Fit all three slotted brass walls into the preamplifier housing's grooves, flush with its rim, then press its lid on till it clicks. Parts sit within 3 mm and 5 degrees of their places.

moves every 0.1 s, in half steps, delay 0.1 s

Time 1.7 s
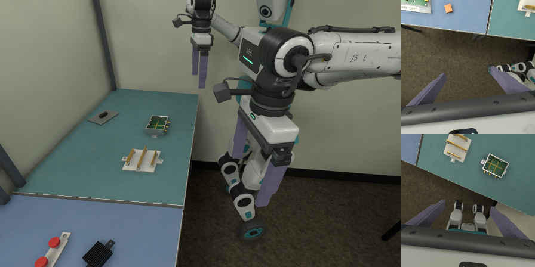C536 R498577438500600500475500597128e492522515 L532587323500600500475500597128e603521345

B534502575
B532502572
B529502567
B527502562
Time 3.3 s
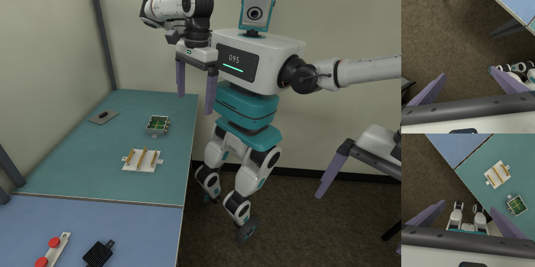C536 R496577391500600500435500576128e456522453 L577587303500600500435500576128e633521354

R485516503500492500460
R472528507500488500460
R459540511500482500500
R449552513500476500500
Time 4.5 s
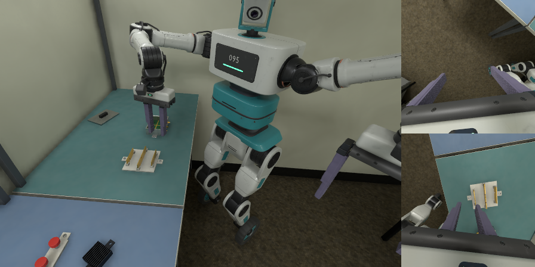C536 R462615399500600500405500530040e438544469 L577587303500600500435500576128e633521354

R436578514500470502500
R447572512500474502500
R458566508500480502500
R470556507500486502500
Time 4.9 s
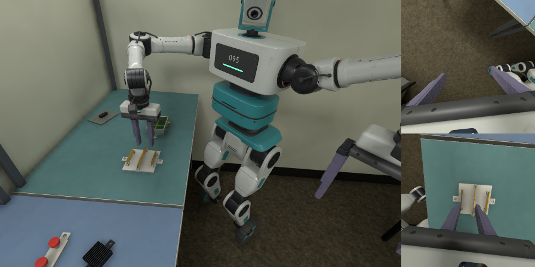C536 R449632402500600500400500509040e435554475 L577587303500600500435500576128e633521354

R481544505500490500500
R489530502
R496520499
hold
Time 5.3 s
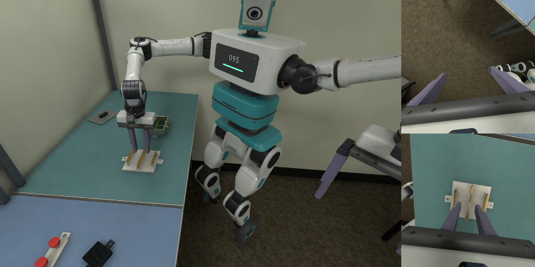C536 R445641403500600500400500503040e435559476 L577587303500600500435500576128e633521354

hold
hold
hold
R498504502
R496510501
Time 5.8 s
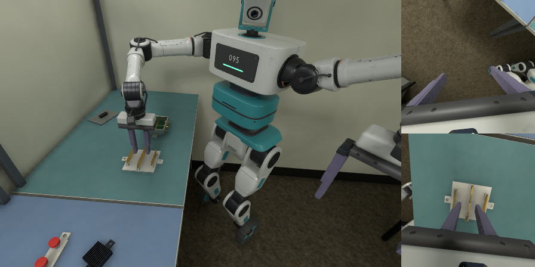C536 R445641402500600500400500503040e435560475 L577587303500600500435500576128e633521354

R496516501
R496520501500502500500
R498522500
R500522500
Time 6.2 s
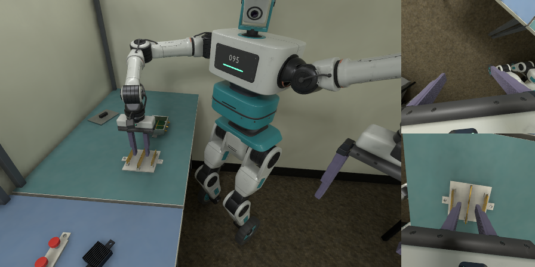C536 R444645403500600500400500504040e435561475 L577587303500600500435500576128e633521354

R500518500
R500512500
hold
R500502500
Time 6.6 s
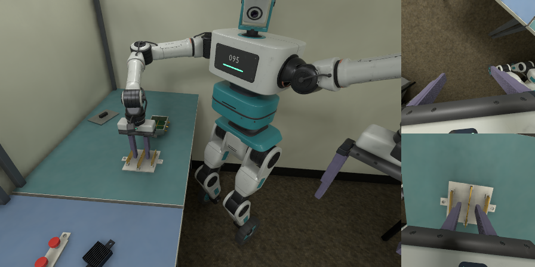C536 R444649403500600500400500504040e436563475 L577587303500600500435500576128e633521354

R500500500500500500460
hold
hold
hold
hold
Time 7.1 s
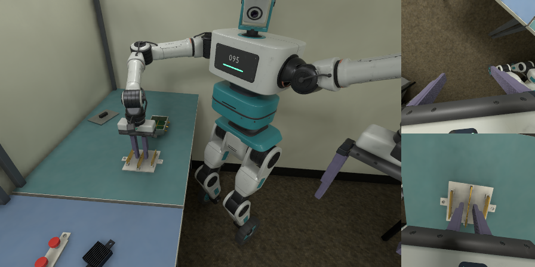C536 R444649403500600500400500504015e436563475 L577587303500600500435500576128e633521354

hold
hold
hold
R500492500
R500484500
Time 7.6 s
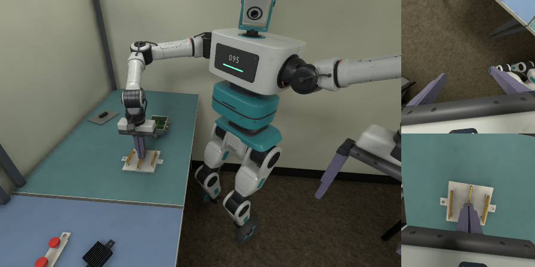C536 R444649403500600500400500504002e436563475 L577587303500600500435500576128e633521354

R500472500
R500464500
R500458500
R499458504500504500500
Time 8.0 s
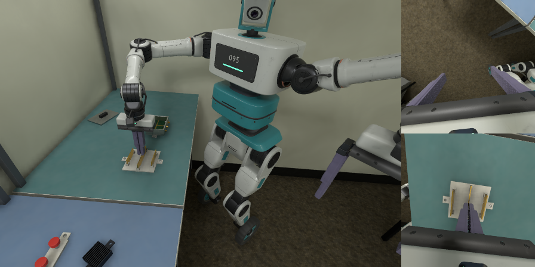C536 R444642403500600500400500504000e435561476 L577587303500600500435500576128e633521354

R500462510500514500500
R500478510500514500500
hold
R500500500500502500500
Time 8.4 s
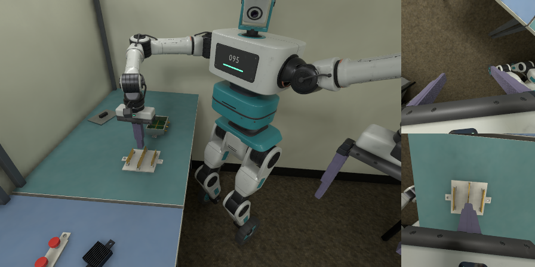C536 R444635404500600500401500511000e434557478 L577587303500600500435500576128e633521354

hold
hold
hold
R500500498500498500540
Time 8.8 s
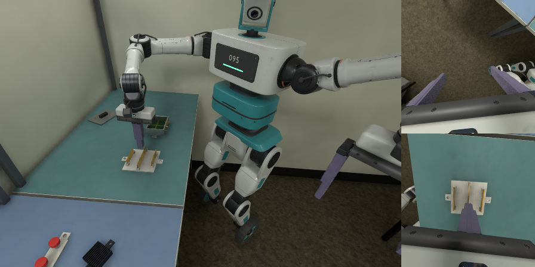C536 R444635404500600500401500512000e434557478 L577587303500600500435500576128e633521354

R501500496500496500500
R499506496500492500500
R499512494500490500500
R499520494500492500500
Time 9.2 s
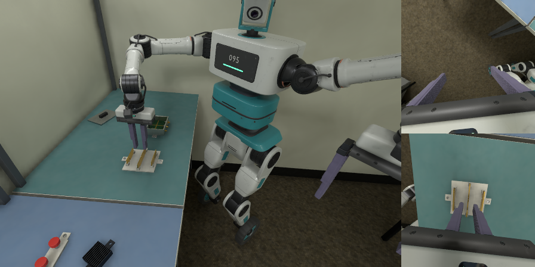C536 R444636404500600500400500507038e434557477 L577587303500600500435500576128e633521354

R501526496500494500500
R500532498
R500534500
R500534500
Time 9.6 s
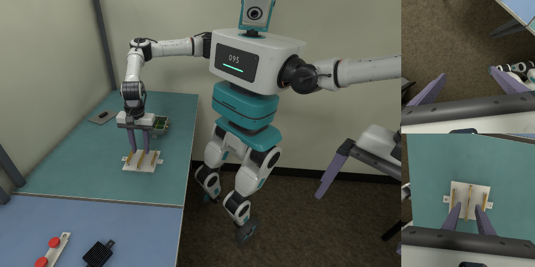C536 R444642403500600500400500504040e435560476 L577587303500600500435500576128e633521354

R500530500
R500522500500500500500
R500514500
hold
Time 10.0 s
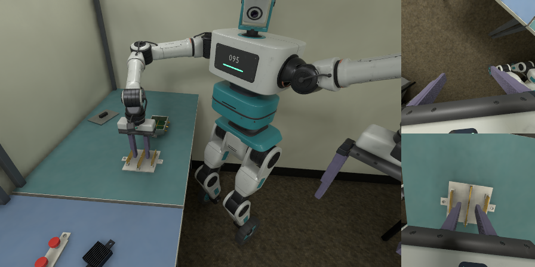C536 R444648403500600500400500504040e435563475 L577587303500600500435500576128e633521354

R500502500
hold
hold
R500500500500500500460
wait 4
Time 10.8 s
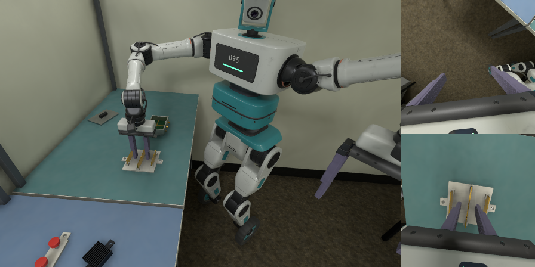C536 R444649403500600500400500504037e435564475 L577587303500600500435500576128e633521354

hold
hold
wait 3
R500492500
R500484500
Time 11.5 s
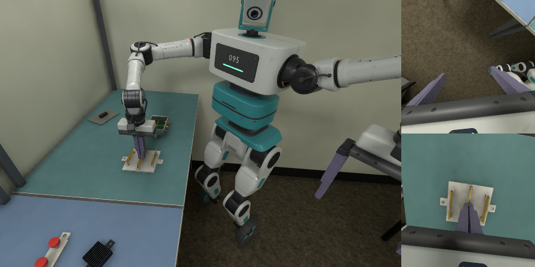C536 R444649403500600500400500504002e435564475 L577587303500600500435500576128e633521354

R500472500
R500462500
R500456500500502500500
R499456504500504500500
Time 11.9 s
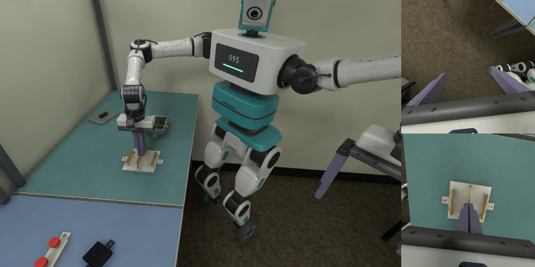C536 R444643403500600500400500504002e435561476 L577587303500600500435500576128e633521354

R500462510500514500500
R501468518502526500500
R501480527500538500500
R502490535500550500500
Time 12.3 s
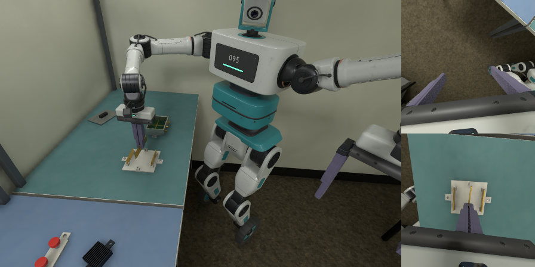C536 R444635405500600500401500515002e434557479 L577587303500600500435500576128e633521354

R502498543500560498500
R501500547500568498500
R502500553500576500500e493494548
R503500558502584500500e494494552
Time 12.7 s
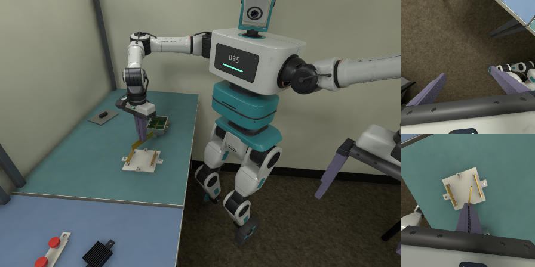C536 R444633414500600500417500556002e432556488 L577587303500600500435500576128e633521354

R503500562502590498500e495498556
R502500564500594498500e503500562
R502498565500596500500e502498565
R503498568500596500500e508496567
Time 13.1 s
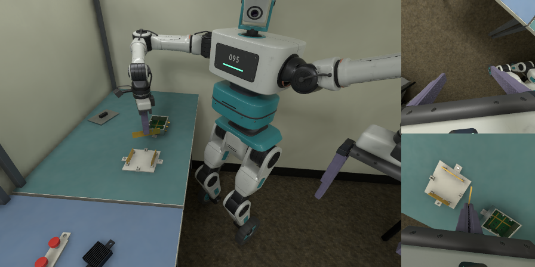C536 R445633427500600500470500595002e432556501 L577587303500600500435500576128e633521354

R503500568502598500500
R504500566502598498500
R502500564500594498500
R502500564500590500500
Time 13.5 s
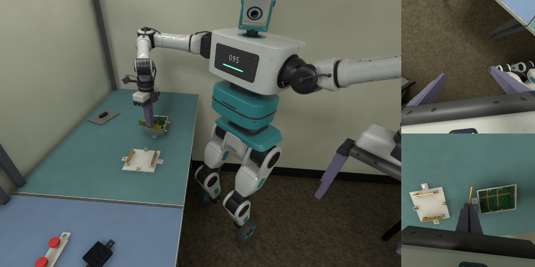C536 R446633442500600500543500591002e434556515 L577587303500600500435500576128e633521354

R503500560502586500500
R502500555502580500500
R501502549500572500500
R502506543500566500500
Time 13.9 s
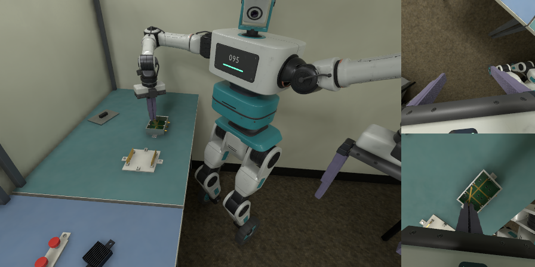C536 R446633455500600500589500546002e438557529 L577587303500600500435500576128e633521354

R503512535500554500500
R501518529500542500500
R500522520502530500500
R502520513502520500500
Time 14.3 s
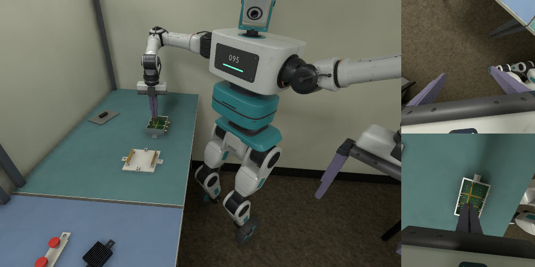C536 R446636463500600500600500505002e443558538 L577587303500600500435500576128e633521354

R501516506
R500512502
hold
hold
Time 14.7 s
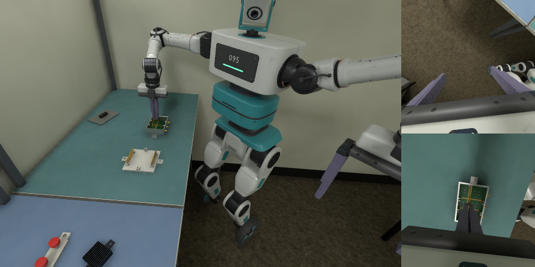C536 R447640465500600501600500496002e443559539 L577587303500600500435500576128e633521354

R500500500498500500500
hold
hold
R500500500
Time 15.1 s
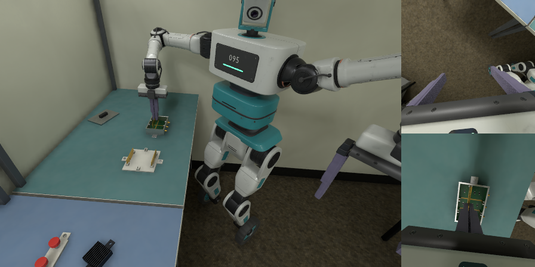C536 R446640465500600500600500496002e444559539 L577587303500600500435500576128e633521354

R498502500
hold
R500502500
R500504500
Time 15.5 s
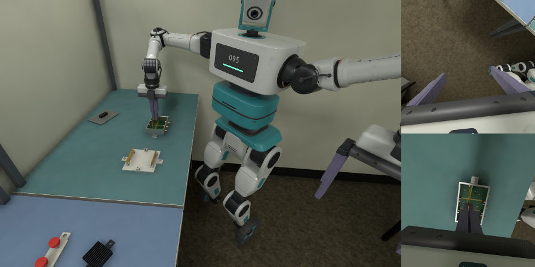C536 R446640465500600500600500496002e444559539 L577587303500600500435500576128e633521354

R500506500
R500506500e497494495
R500506500
R500502500
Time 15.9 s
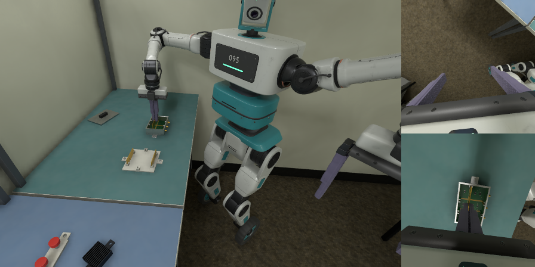C536 R446642465500600500600500496002e443559539 L577587303500600500435500576128e633521354

hold
hold
R500506500
R500512500
R500516500
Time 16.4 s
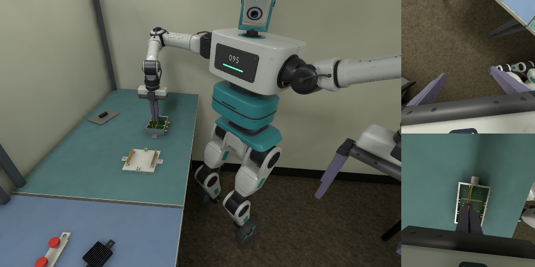C536 R446643465500600500600500496002e443558539 L577587303500600500435500576128e633521354

R500518500
R500518500
R500516500
R500512500
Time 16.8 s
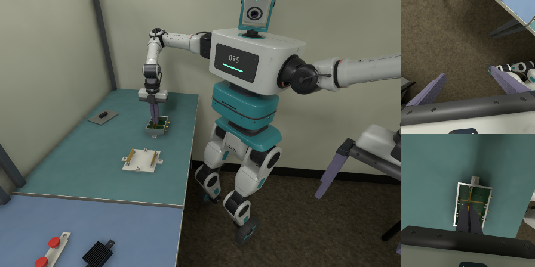C536 R446647465500600500600500496002e443559538 L577587303500600500435500576128e633521354

R500508500
R500504500
hold
hold
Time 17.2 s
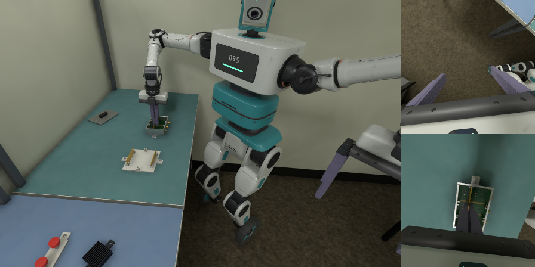C536 R446648465500600500600500496002e443560538 L577587303500600500435500576128e633521354

R500504500500500500516
hold
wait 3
R500500500
R500494500
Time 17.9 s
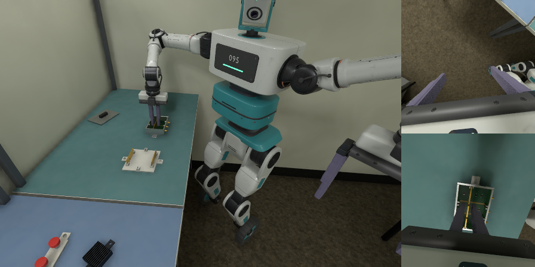C536 R446649465500600500600500496018e443560537 L577587303500600500435500576128e633521354

R500486500
R500474500
R500464500
R503460486500500500522
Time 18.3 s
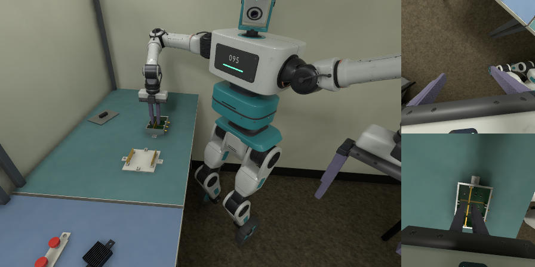C536 R446646465500600500600500496018e443559538 L577587303500600500435500576128e633521354

R506458467
R509466443
R512478417
R515490397e457492386
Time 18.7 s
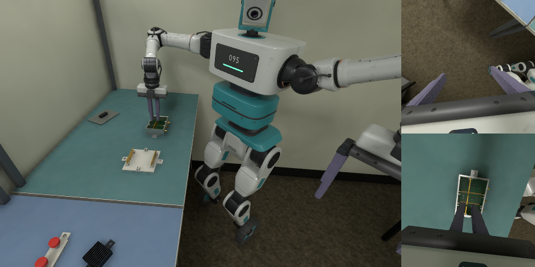C536 R447637458500600500600500496021e440558532 L577587303500600500435500576128e633521354

R520498384
R519500377500500500500
R520500373
R519504377
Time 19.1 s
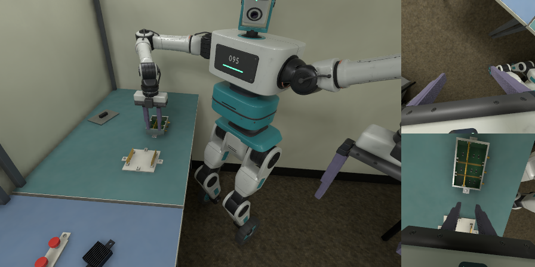C536 R451636434500600501600500496040e432557505 L577587303500600500435500576128e633521354

R520510386
R515518399
R511526419
R506530446
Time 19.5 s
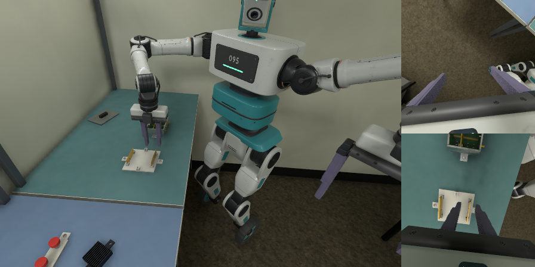C536 R456638408500600501600500496040e434560479 L577587303500600500435500576128e633521354

R501532474
R500532490
R498528498
R500522500
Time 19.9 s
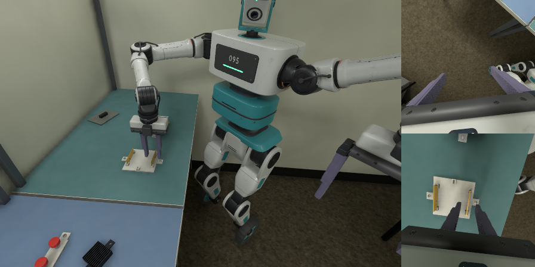C536 R457645401500600501600500496040e437564471 L577587303500600500435500576128e633521354

R500518500
R500510500
hold
hold
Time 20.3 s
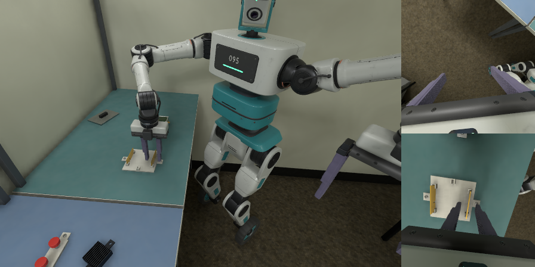C536 R457648400500600500600500496040e437566471 L577587303500600500435500576128e633521354

hold
R500500500500500500460
hold
hold
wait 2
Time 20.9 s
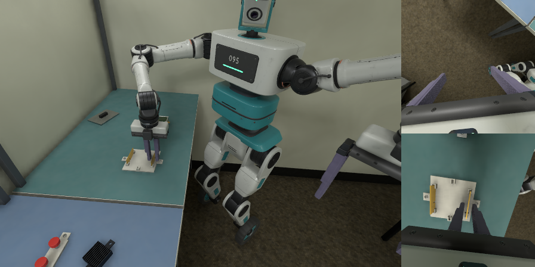C536 R457648400500600500600500496011e437566471 L577587303500600500435500576128e633521354

R500500500
hold
hold
R500492500
R500484500
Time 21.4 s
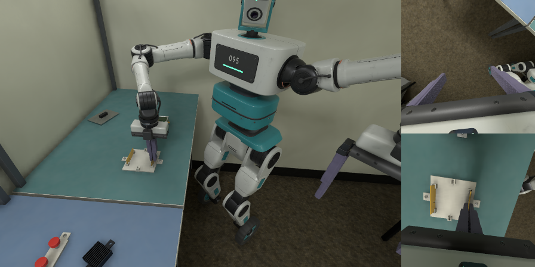C536 R457648400500600500600500496002e437566471 L577587303500600500435500576128e633521354

R500472500
R500462502
R499458504500498500500
R498458510500492500500
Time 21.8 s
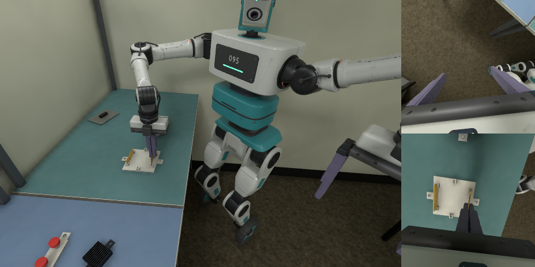C536 R457643401500600500600500496002e436563472 L577587303500600500435500576128e633521354

R498462530500474500500
R495468556500456500500e484474554
R491480580500440500500
R490490596502426498500
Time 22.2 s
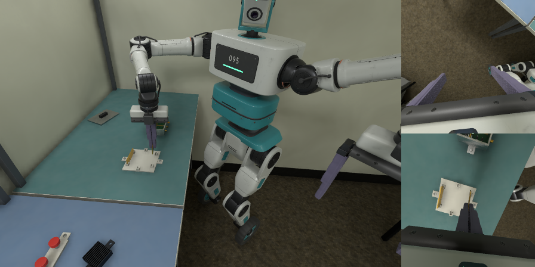C536 R456634407499600499599501515002e434558479 L577587303500600500435500576128e633521354

R489498610502416498500
R488500618502410500500
R488504618502410500500
R489506614504412499500
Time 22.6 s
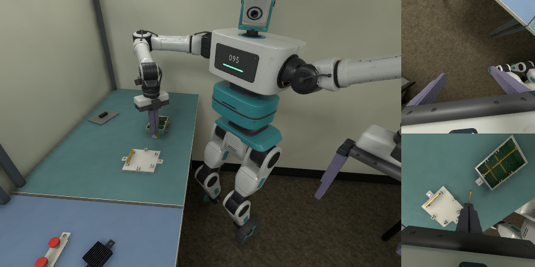C536 R453633431500600499571501570002e432556503 L577587303500600500435500576128e633521354

R491514602504420499500
R491520588502432500500
R494522564502450500500
R496522540502468500500
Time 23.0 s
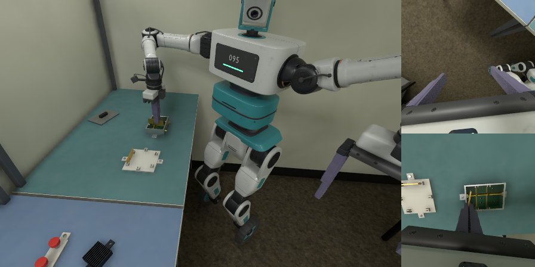C536 R451636453500600500519500598002e437557526 L577587303500600500435500576128e633521354

R496518520500484500500
R499512506
R500506500
hold
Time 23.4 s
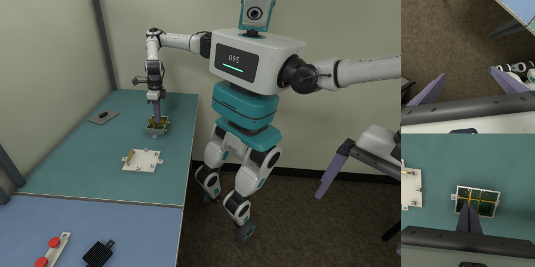C536 R451640459500600500504500600002e440558532 L577587303500600500435500576128e633521354

hold
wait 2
R498502498
R498504498500498500500
R500506500e497492493
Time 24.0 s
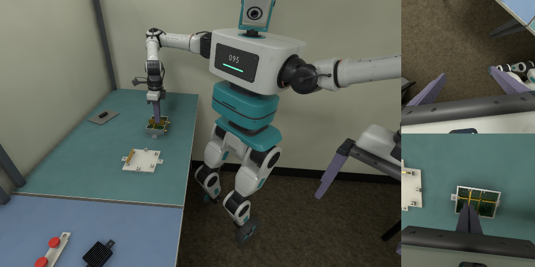C536 R451640459500600500504500600002e439559532 L577587303500600500435500576128e633521354

R500508500e498492498
R500506500e500504498
Re500502500
hold
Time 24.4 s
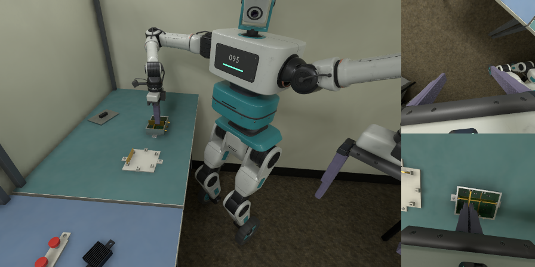C536 R451642459500600500503500600002e439558531 L577587303500600500435500576128e633521354

hold
R500506500
R500512500
R500516500
